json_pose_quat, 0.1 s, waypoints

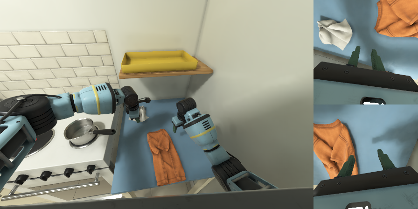R 500 -168 908, 10 -1 -99, 36 -93 4, 64. L 554 91 960, 20 -9 -98, -98 -9 -19, 31. Base. Head -3 40. Camera 102 -4 1448, 76 -4 -64, -5 -100 0
{"right": {"position": [0.500, -0.168, 0.908], "rotation": [0.013, 0.981, 0.186, 0.050], "gripper": 0.064}, "left": {"position": [0.554, 0.091, 0.960], "rotation": [0.036, -0.732, 0.673, -0.103], "gripper": 0.031}, "base": [0.000, 0.000, 0.000], "head": [-0.048, 0.700]}

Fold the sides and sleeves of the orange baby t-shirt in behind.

{"right": {"position": [0.504, -0.165, 0.907], "rotation": [0.017, 0.976, 0.213, 0.049], "gripper": 0.063}, "left": {"position": [0.554, 0.088, 0.954], "rotation": [0.037, -0.729, 0.675, -0.104]}}
